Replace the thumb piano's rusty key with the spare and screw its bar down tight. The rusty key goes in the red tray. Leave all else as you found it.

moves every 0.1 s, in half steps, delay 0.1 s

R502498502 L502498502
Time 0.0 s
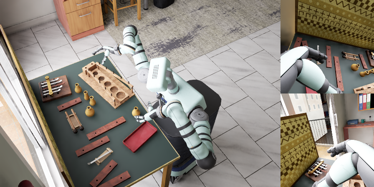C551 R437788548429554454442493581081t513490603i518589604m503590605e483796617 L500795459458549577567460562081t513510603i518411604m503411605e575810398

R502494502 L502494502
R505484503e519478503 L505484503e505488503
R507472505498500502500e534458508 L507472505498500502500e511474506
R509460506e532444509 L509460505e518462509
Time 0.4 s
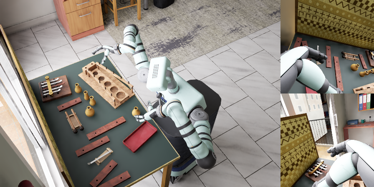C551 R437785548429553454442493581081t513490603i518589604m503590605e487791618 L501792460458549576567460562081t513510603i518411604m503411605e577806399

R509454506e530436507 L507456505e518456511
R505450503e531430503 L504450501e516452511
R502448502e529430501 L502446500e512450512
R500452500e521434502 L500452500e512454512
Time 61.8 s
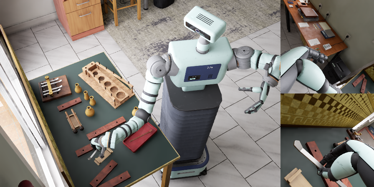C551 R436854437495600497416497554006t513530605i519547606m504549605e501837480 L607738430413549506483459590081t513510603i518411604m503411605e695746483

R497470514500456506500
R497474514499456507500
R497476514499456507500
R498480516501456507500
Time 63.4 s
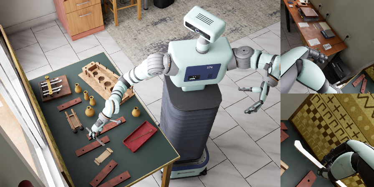C551 R435842450477596487432474431006t513530605i519547606m504549605e473831539 L606737430413549506483459590081t513510603i518411604m503411605e695746482

R507496524506460514500
R508496523506460514500
R508496523507460516500
R508496523507462516500
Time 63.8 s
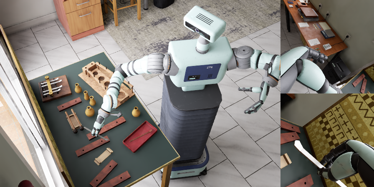C551 R436842455470594483464472411006t513530605i519547606m504549605e469818555 L606738430413549506483459590081t513510603i518411604m503411605e695746482

R508496523507466516500
R507498521507470513500
R507498516507474510500
R504498510504484507500
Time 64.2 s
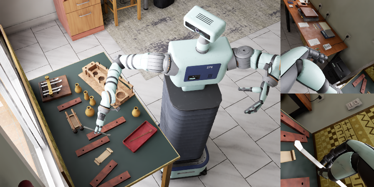C551 R438842458465591480488474404006t513530605i519547606m504549605e466807562 L606738430413549506483459590081t513510603i518411604m503411605e695746482

R501496504
hold
hold
hold
B496498499
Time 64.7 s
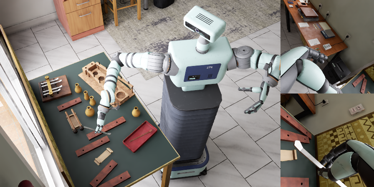C551 R438842459464591480491475404006t513530605i519547606m504549605e465806563 L606738430413549506483459590081t513510603i518411604m503411605e695746482

B489495498
R500496506499500499500 B481491497
R496498510 B473487496
B465484494
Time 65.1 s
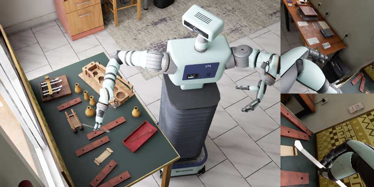C551 R433841467464591480490475404006t513530605i519547606m504549605e461805571 L602738436413549507484459590081t513510603i518411604m503411605e690746489

B458482493
B453479492
B448476492
B444474491
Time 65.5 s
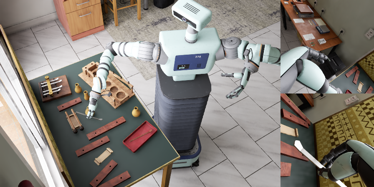C551 R420842490464591481488475404006t513530605i519547606m504549605e451805593 L588738456413549509486459590081t513510603i518411604m503411605e677746505

B441473490
Rt502510497i499492497 B438472490
B436472490
B437472489
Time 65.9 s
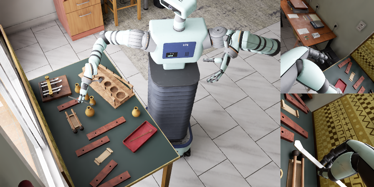C551 R405842516464591482485475404006t513530605i519547606m504549605e441806615 L572738478414549511488459591081t513510603i518411604m503411605e666746522

B438472489
B440472490
B442474491
B447476491
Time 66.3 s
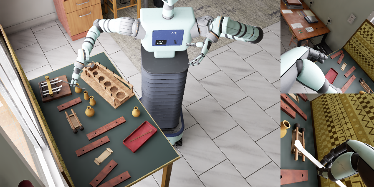C551 R388842551463591483482475405006t514530605i518547606m504549605e425806652 L553737507414549514492460591081t513510603i518411604m503411605e646746550

B452478492
B457481493
B463484494
B471486495
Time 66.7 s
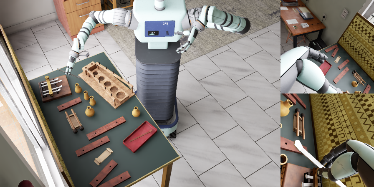C551 R379842572463591483480474405006t514530605i518547606m504549605e419806669 L543737525414549516493460591081t513510603i518411604m503411605e638746564

B479490497
B487494498
B494497499
hold
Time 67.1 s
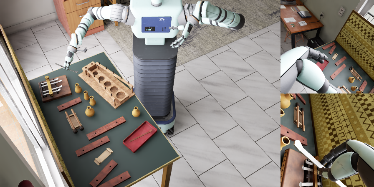C551 R374842582463591484479474406006t514530605i518547606m504549605e415806681 L538737533415549516494460591081t513510603i518411604m503411605e633746573

hold
hold
hold
hold
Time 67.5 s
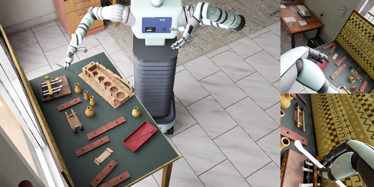C551 R375842581462591484479475406006t514530605i518547606m504549605e415806681 L539738531415549517494459591081t513510603i518411604m503411605e633746573

hold
hold
hold
R498504499505492497500
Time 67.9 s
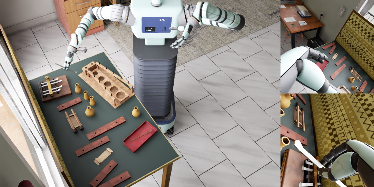C551 R374842581462591484479475406006t514530605i518547606m504549605e415806681 L538738532415549517494459591081t513510603i518411604m503411605e633746573

R495512496510482490500
R492520494513472487500
R488524493517468485500e445422466
R486526492517468485500e455452457
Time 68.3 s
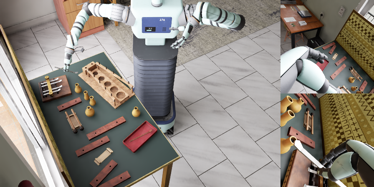C551 R373847580473596487496486401006t514530605i518547606m504549605e404791676 L539737532415549516494460591081t513510603i518411604m503411605e633746573

R487526490514466483500e471494456
R487526490512466482500e479518455
R487530490512466482500e483530451
R486544489508468483500e486542443
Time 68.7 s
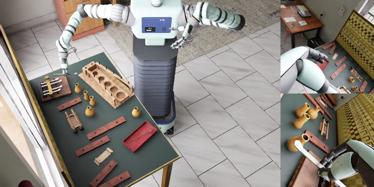C551 R370855577489599493519495402006t514530605i518547606m504549605e399793666 L539738532415549516494459591081t513510603i518411604m503411605e633746573

R485552490506472487500
R488548493503484492500
R492538497
R499518502
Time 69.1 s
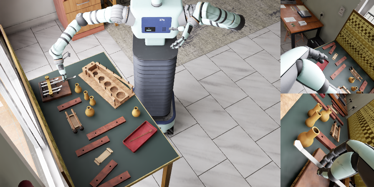C551 R367866575497600494532496405006t514530605i518547606m504549605e398802656 L538738532415549517494459591081t513510603i518411604m503411605e633746573

R503502502500500500500
hold
R502496501
R500498500500500503500
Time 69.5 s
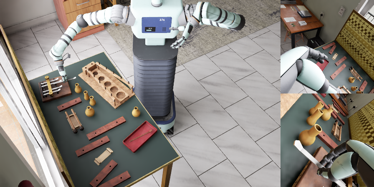C551 R367866575497600494532496405006t514530605i518547606m504549605e398803656 L539737532415549517494459591081t513510603i518411604m503411605e633746573

R497506500499500507500
R494512498498500512500
R496516499498500512500
R497518500497500510500
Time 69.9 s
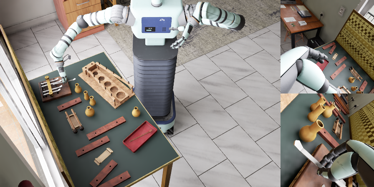C551 R366870575490599494532497405006t514530605i518547606m504549605e399805655 L538738532415549517494459591081t513510603i518411604m503411605e633746573

R500518500
R500514500
hold
R502498501
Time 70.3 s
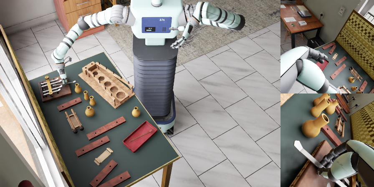C551 R365873574488599493533497405006t514530605i518547606m504549605e400807655 L538738532415549517494459591081t513510603i518411604m503411605e633746573

hold
R503496502
hold
hold
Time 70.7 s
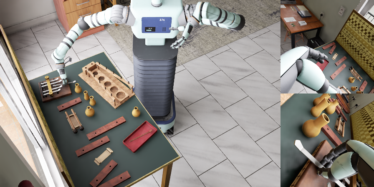C551 R365873574488599493533497405006t514530605i518547606m504549605e400807655 L538737532415549517494459591081t513510603i518411604m503411605e633746573

Rt500505499i499496499m500499500
Rt501500500i500499500m500499500
Rt500499500i500501500m500501500
Rt500499500i500502500m500502500
Rt500498500i500502500m500503500
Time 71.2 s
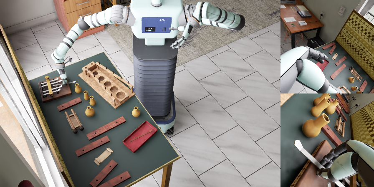C551 R365873574488599493533497405010t514527605i518549606m504550605e400807655 L538738532415549517494459591081t513510603i518411604m503411605e633746573

Rt500498500i500503500m500503500
Rt500495500i500507500m500505500
Ri500506499
Rt499497499
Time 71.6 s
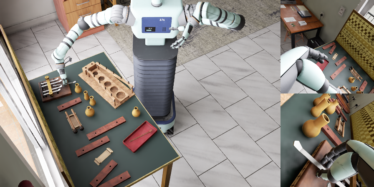C551 R365873575488599493533497405017t513524605i518553606m504554605e400807655 L538738532415549517494459591081t513510603i518411604m503411605e633746573

Rt499499499
Ri499500500
hold
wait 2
R502492501
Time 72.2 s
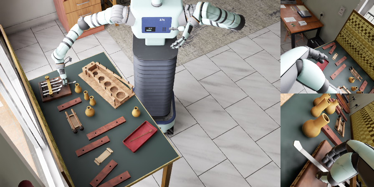C551 R365873574488599493533497405020t513523604i517555605m504556605e400807655 L538738532415549517494459591081t513510603i518411604m503411605e633746573

R503486502
R512486507500498500500
R526492513500496500500
R534496515500494500500
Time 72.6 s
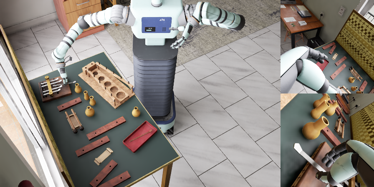C551 R367872575488599493533497406020t513523604i517555605m504556605e400806656 L538738532415549517494459591081t513510603i518411604m503411605e633746573

R533500516501492498500
R524500511
R513498506500498500500
hold
